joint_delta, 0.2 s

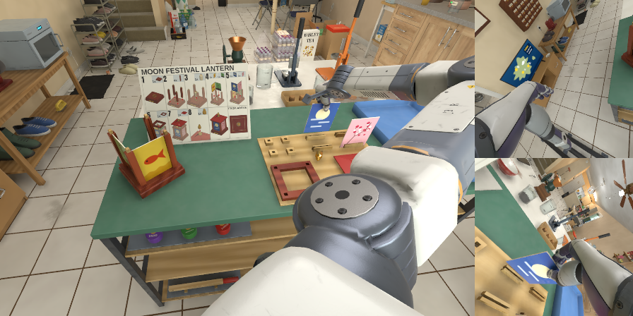R joints 62 112 -90 81 52 -31 41, 270 -862 164, -14 -38 -91, 73 -66 16, 0, tips 15 40 125, 24 54 125, 6 53 126, -10 41 57, -22 41 51. L joints 81 25 -68 101 50 -96 66, 594 52 274, 0 0 -100, -100 0 0, 96, tips 15 12 123, 21 -106 124, 4 -106 125, -13 -107 122, -28 -104 102. Torso joints 725. Base. Head -54 44. Camera 98 -67 621, 42 -58 -69, -81 -58 0

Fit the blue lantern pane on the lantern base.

R490514528536520508456501t501515495i499494498m499491496r500500500l500500500 L500501500500500500500500 B500500500
